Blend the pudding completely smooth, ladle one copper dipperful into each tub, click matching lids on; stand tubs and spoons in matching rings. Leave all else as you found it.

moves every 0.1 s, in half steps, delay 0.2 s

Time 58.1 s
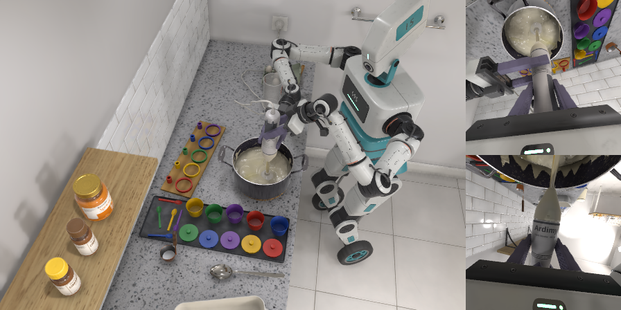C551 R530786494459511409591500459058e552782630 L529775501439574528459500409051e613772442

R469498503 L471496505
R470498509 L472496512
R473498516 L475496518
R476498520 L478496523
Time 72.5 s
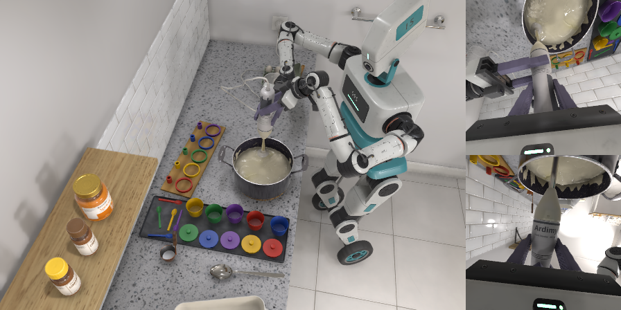C551 R531786524459510409591500459058e564780660 L531775531439574527458499409051e599768457

R544500481 L546498481
R540500476 L542498478
R537500472 L539498474
R534500467e478494458 L535498469e529504468
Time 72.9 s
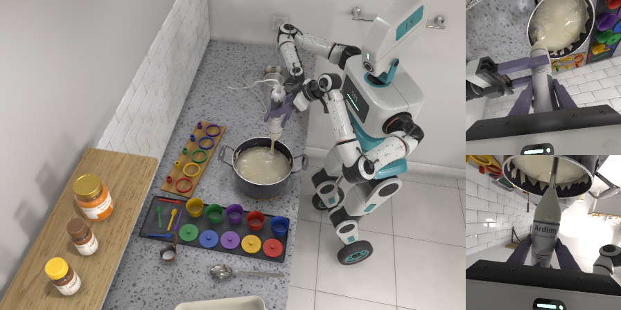C551 R540786520459510409591500459058e561781656 L540775527439574527458499409051e604769451

R530500464e477494452 L532498465e531504469
R527498460e478496448 L528498462e531506471
R523498459e480498446 L525498459
R517500456e483496444 L519498459
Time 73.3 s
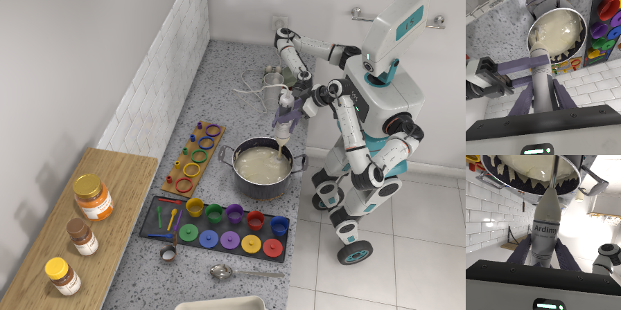C551 R547786513459510409591501459058e557781647 L546775519438574528458499409051e610770444

R511500455 L513498456
R505498454 L507498455
R501498454 L503496456
R498498453 L497498455
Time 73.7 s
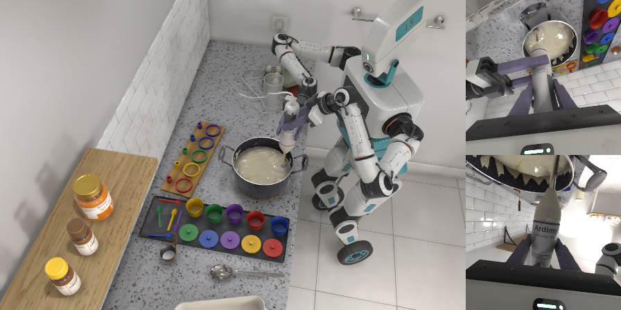C551 R549786503459510409591501459058e554780635 L549775509439574528458499409051e616773439

R491500454 L493498456
R487500455 L487498457
R481498456 L482498459
R476498460e498498465 L478496462
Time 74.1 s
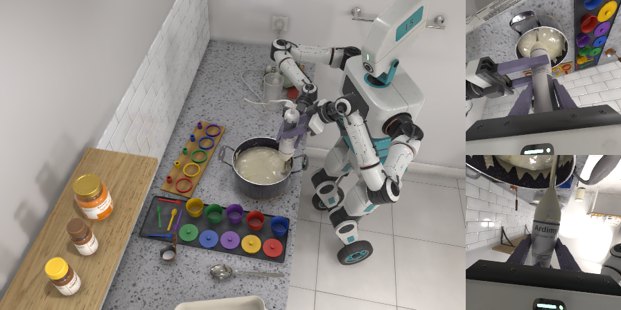C551 R547786493459511410591501459058e552781626 L547775500439574528458499409051e621776436

R474498463e499496467 L475498466
R469500467e501498472 L471498469
R464500470 L466498472e491502505
R460498473 L461496475e489496506
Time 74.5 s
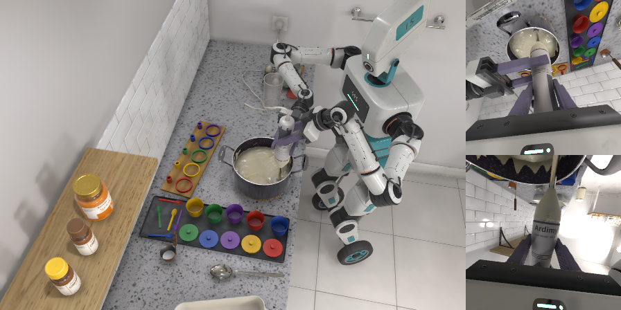C551 R541786485459511409591500459058e552779620 L541775492439574528458500409051e621777435

R459496479 L460496481e484494510
R456500485 L460498487e480498513
R453496488 L455496491e477492517
R452498494 L454496497
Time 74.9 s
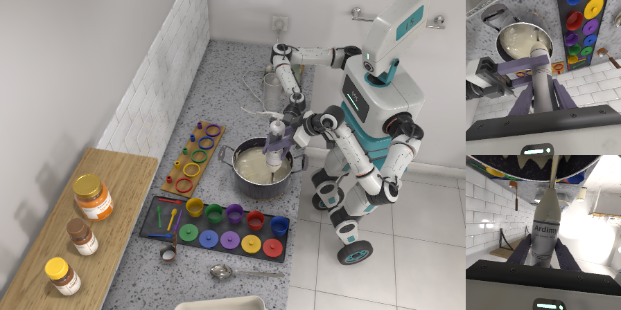C551 R532786481459511409591500459058e552779617 L532775487439574528458500409051e618777437

R453496500 L455496501
R454496507 L456494507
R454496511 L457496513
R455498517 L459496518
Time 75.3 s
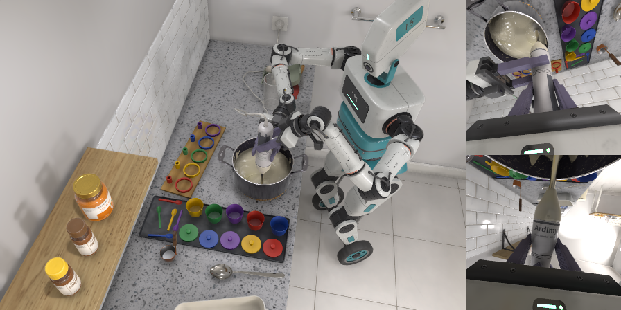C551 R522786481459511409591500459058e552778617 L522775487439575528458500409051e612775442

R456498521 L460496524
R459498526 L463496528
R463498530 L466496533
R466498535 L470496536
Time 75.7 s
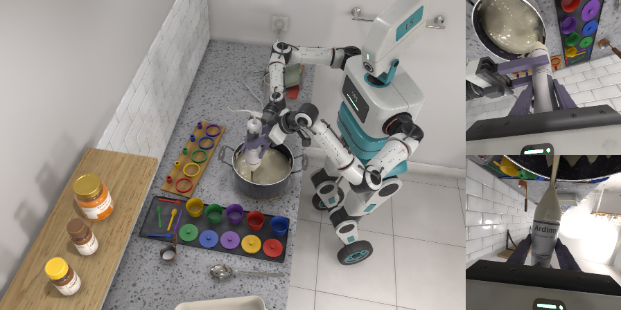C551 R513786485459510409591500459058e552778621 L513775491439575527458499409051e606773448

R470498538 L474496538
R475498541 L479496541
R481498543 L483496544
R484496546 L488494547
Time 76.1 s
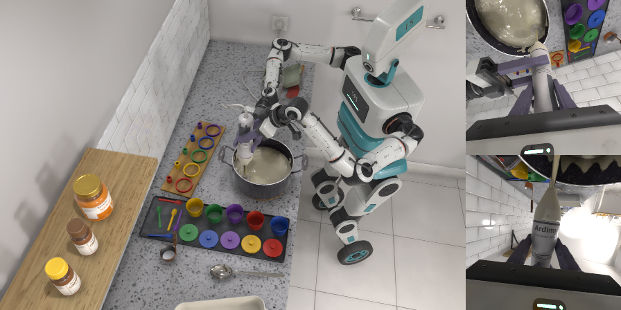C551 R507786493459510409591500459058e552777627 L507776499439574527458499409051e601771454

R490496547 L492494547
R496498540 L497496542
R499498530 L501496531
R499498516 L503496519
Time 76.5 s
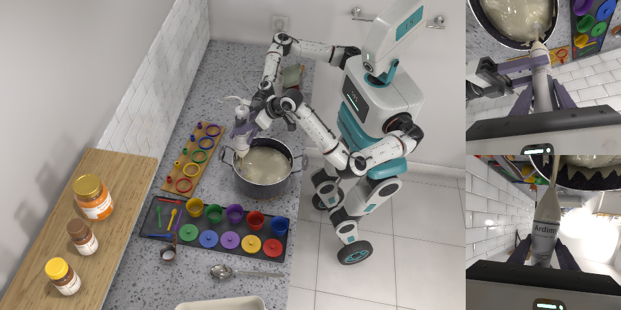C551 R505786502459510409591500459058e554777636 L505775509439574527458499409051e597770459

hold
R500500502
hold
hold
